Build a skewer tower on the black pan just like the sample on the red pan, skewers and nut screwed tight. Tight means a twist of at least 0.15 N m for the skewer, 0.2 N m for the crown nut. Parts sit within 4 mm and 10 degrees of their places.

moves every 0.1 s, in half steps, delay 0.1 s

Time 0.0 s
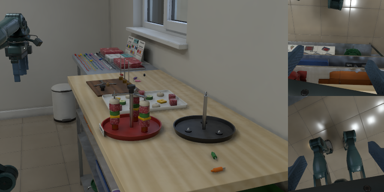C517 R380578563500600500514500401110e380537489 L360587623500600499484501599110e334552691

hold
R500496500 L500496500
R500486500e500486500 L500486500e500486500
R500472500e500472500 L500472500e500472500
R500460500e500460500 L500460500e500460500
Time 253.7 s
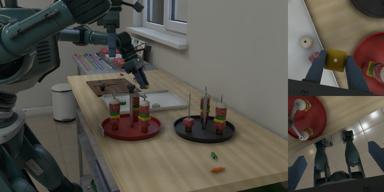C517 R478543504500600500507500400110e472502431 L507592582545588486471500404034e429548643

L579464400499510497500
L579466400501510498500
L578468399501510498500
L574472404498510499500
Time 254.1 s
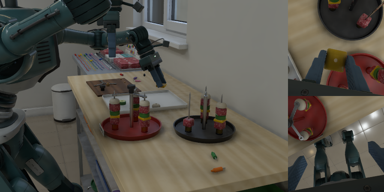C517 R478543504500600500507500400110e472502431 L524584560544588483463500407034e452550627

L568478413498508499500
L550486436501506498500
L533492459501504498500
L515498482
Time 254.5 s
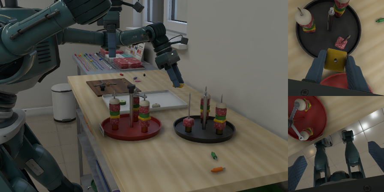C517 R478543504500600500507500400110e472502431 L537579542542588480458500409034e466547608

hold
hold
hold
hold
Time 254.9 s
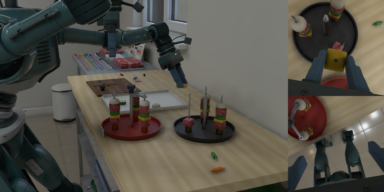C517 R478543504500600500507500400110e472502431 L539579540543588480457500410034e467547606

hold
L510502491
L522502481
L530502471
L531504469
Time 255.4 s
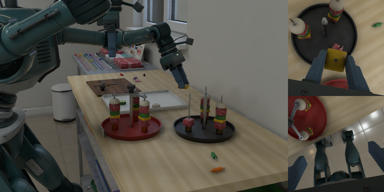C517 R478543504500600500507500400110e472502431 L541579538543588480457500410034e469547603

L521512478
L510518491
L503522499
L500526500
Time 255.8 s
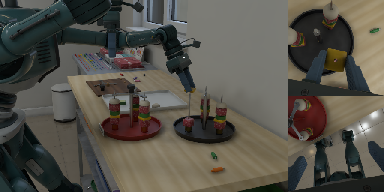C517 R478543504500600500507500400110e472502431 L546582533543588480457500410034e471547597

L500540500
L500554500
L499566502
L500568500
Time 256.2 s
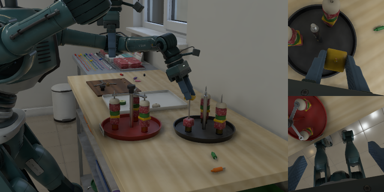C517 R478543504500600500507500400110e472502431 L546591533543588480457500410034e470552597

L500568500
L500560500
L500544500
L500526500
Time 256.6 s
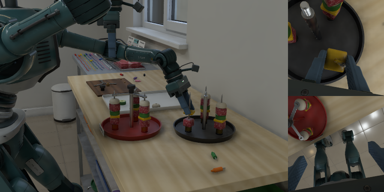C517 R478543504500600500507500400110e472502431 L546604533543588480457500410034e469557596

L498512499
hold
hold
hold
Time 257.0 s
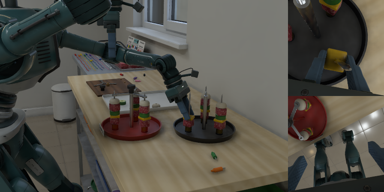C517 R478543504500600500507500400110e472502431 L546607533543588480457500410034e468559596

L500498500500500500511
hold
hold
hold
L499492502
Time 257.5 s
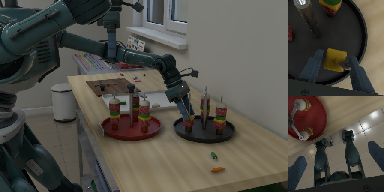C517 R478543504500600500507500400110e472502431 L546607533543588480457500410045e468559596

L497476503
L494450504
L487424506
L484404509
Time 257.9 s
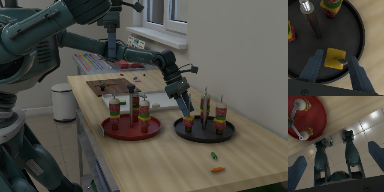C517 R478543504500600500507500400110e472502431 L545602534543588480457500410045e468557598

L479398511
L468416528500502500504
L451444554
L440478573500502500500e458490582
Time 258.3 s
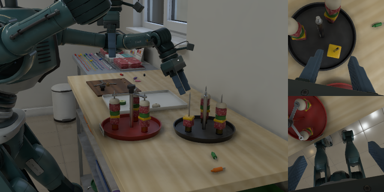C517 R478543504500600501507501400110e472502431 L540582537543588479457500410049e468548604

L434502582499504502500
L432520581
L432528581
L434532582501504503500
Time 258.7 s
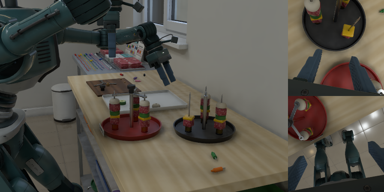C517 R478543504500600501507501400110e472502431 L527580553543588478455500411049e457548622

L435534580
L435536580499504502500
L435534580
L435534580500504500500
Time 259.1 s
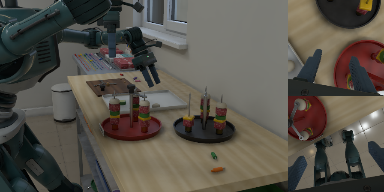C517 R478543504500600501507501400110e472502431 L513587571542588478453500412049e439549637

L434534577
L436532578501502503500
L436532578501502503500
L436534578500504500500
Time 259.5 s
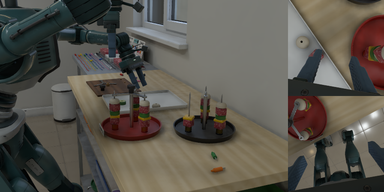C517 R478543504500600501507501400110e472502431 L499594588541588477451500413049e417545647

L436536578500504500500
L439540575499504502500
L443546570
L454544557
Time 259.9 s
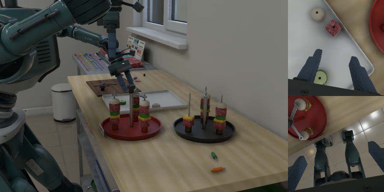C517 R478543504500600501507501400110e472502431 L485602604541588476449500414049e398536650

L469536537500502500500
L484524520
L495512509
hold
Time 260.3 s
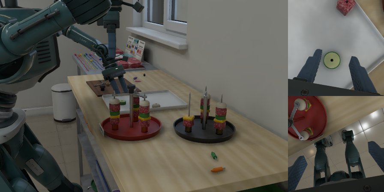C517 R478543504500600500507500400110e472502431 L478609613540588475448500415049e391531650

hold
hold
L500512500
L502526501
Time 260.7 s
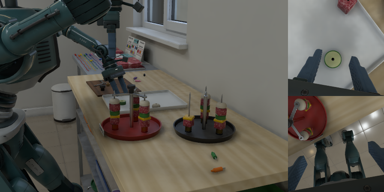C517 R478543504500600500507500400110e472502431 L478610614540588475448500415049e391531650

L502538501
L499544502502500501500
L497538501
L500526500
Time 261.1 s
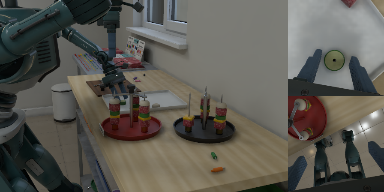C517 R478543504500600500507500400110e472502431 L478619614540589476448500415049e394534650

L500512500
L500504500
hold
L500500500500500500484
hold
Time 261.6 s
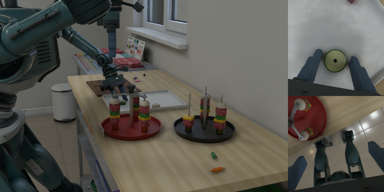C517 R478543504500600500507500400110e472502431 L478621614540589476448501415049e395535650

hold
hold
hold
hold
L500484500
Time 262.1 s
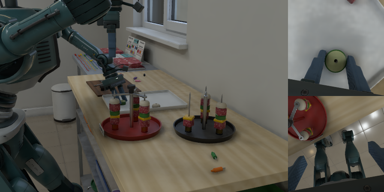C517 R478543504500600500507500400110e472502431 L478621614540588476448501415036e395535650

L501464498
L507446492
L517438483
L537444461
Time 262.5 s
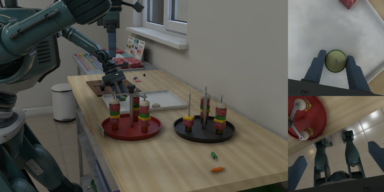C517 R478543504500600500507500400110e472502431 L479614613540588476448501415036e393533650

L555456435
L566462425
L569462422e587544491
L567462421500502500500e591534486
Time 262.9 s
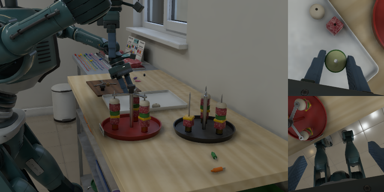C517 R478543504500600500507500400110e472502431 L489604601540589476448500415036e403540650

L567460421e594532478
L567462421
L569462422499500497500
L569462422
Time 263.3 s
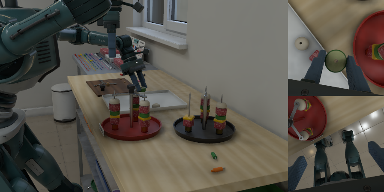C517 R478543504500600500507500400110e472502431 L503595584539589475447500415036e423547645

L567462421
L567462421
L567462421500502500500
L567464421
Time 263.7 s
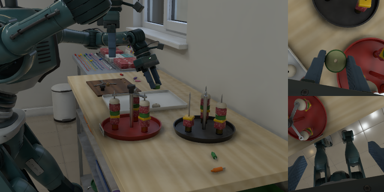C517 R478543504500600500507500400110e472502431 L518587567540588475447500415036e444550634

L569470422
L569476422501500498500
L564480424
L549486440
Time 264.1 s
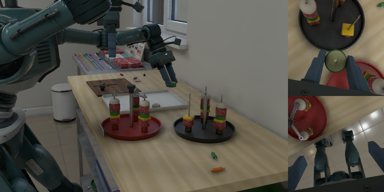C517 R478543504500600500507500400110e472502431 L532581550539588475446500416036e460548617

L534494462
L517498485
hold
L500500500
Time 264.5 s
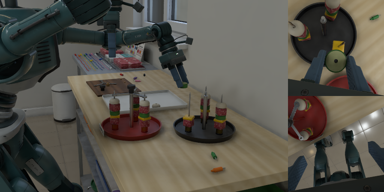C517 R478543504500600500507500400110e472502431 L540579541539588475446500416036e467546607

hold
hold
hold
L508500490
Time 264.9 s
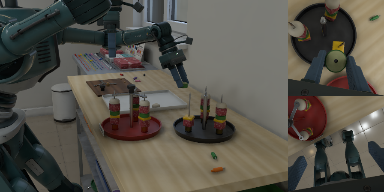C517 R478543504500600500507500400110e472502431 L540579540540588475446500416036e467547607

L519500479
L525500469
L526502465
L521510474
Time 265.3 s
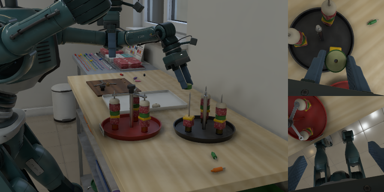C517 R478543504500600500507500400110e472502431 L544579536540588475446500416036e469546602

L511516487
L504520495
L501524498
L500534500
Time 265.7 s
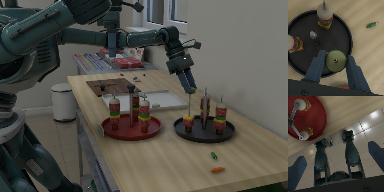C517 R478543504500600500507500400110e472502431 L546582533540588475446500416036e471547598

L499546502
L500558500
L500564500
L500564500
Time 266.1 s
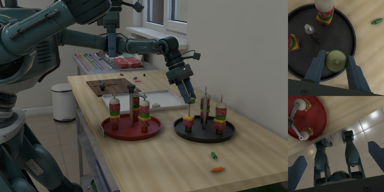C517 R478543504500600500507500400110e472502431 L546593533540588475446500416036e470551598

L500558500
L500542500
L498524499
L500510500
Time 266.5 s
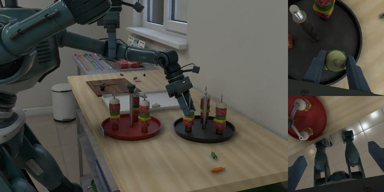C517 R478543504500600500507500400110e472502431 L546604533540588475446500416036e469557597

hold
hold
hold
L500498500500500500512
hold
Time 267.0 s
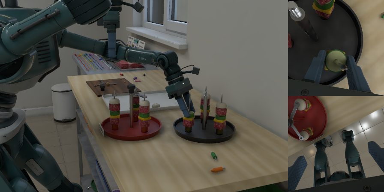C517 R478543504500600500507500400110e472502431 L546605533540588475446500416036e468557597

hold
hold
L497492501
L497476503
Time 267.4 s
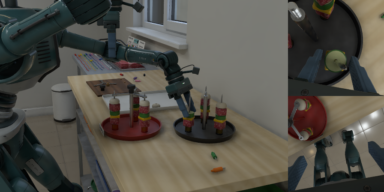C517 R478543504500600500507500400110e472502431 L546604533540588475446500416048e468557597

L493450506
L488422508
L479410515500502500500
L470414527500506500500
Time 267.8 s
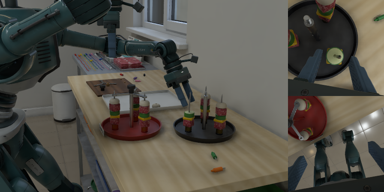C517 R478543504500600500507500400110e472502431 L544592534540588474446500416048e469553600

L462446548500512500496
L454494570501520503500
L447528582501524503500
L446538584499526502500
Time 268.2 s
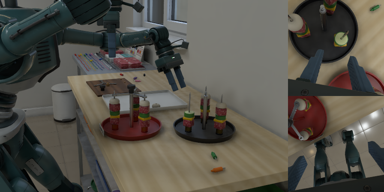C517 R478543504500600501507501400110e472502431 L535584546537588471437501422044e464549612

L445540586499526502500
L445538586499526502500
L446538584500526500500
L446538584500526500500
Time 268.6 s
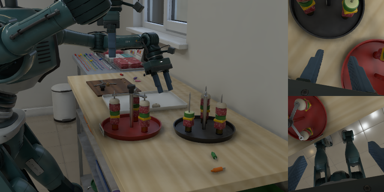C517 R478543504500600501507501400110e472502431 L524592565530588464423500436044e450553628

L444538583499526502500
L446540584499526502500
L447544580499524502500
L452550576499524502500
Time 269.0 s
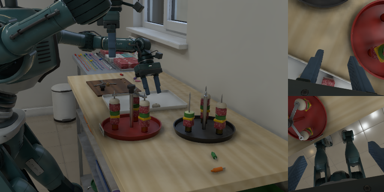C517 R478543504500600501507501400110e472502431 L512600583523588459413500451044e434553639

L462548560500522500500
L473538541502516501500
L486524520502510501500
L495512509
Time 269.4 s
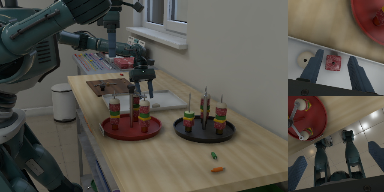C517 R478543504500600500507500400110e472502431 L505609594517588457407500464044e425553643

hold
hold
hold
L500504500500492500500
L499512502498486499500
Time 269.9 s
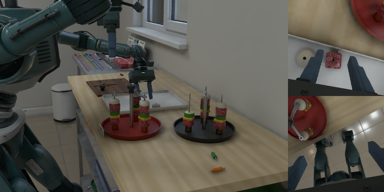C517 R478543504500600500507500400110e472502431 L505610595517589457406500465044e425553643

L500528504498484499500e492498503
L501542503500486500500
L499540502500492500500
L498530499
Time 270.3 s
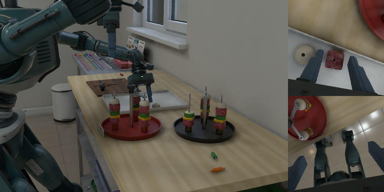C517 R478543504500600500507500400110e472502431 L505616595521588458411500455044e424554644

L500516500
hold
hold
L500500500500500500483
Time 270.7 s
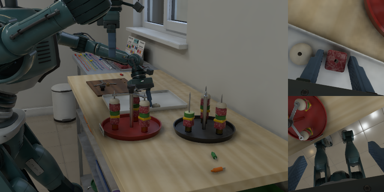C517 R478543504500600500507500400110e472502431 L505620595522588458411500454044e424555643

hold
hold
hold
hold
